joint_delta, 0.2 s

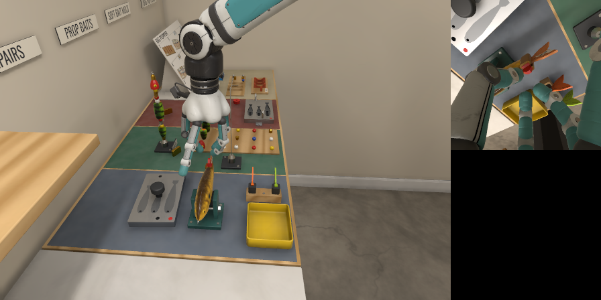R joints -4 40 82 1 57 159, 686 49 150, 1 1 -100, -91 -41 -2, 21, tips 0 -19 147, 112 -36 130, 10 15 146, -11 15 146, -113 -37 129. Torso joints 735. Base. Camera 368 517 529, 41 -72 -56, -88 -48 -3

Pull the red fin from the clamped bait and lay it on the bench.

R498509489493512509501t500500500i502500498m500500500r500500500l500500500 B500500500
